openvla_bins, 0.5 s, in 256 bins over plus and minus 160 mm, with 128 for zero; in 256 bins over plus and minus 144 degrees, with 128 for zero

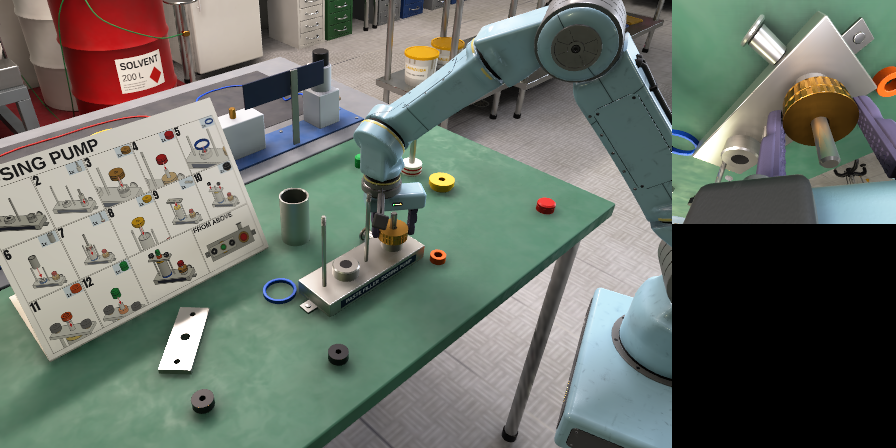R 78 11 1036, 0 81 59, 99 -8 12, 54. Base. Camera 693, 0 -80 -59

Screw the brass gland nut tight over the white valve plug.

127 128 127 128 127 127 228 128 128 128
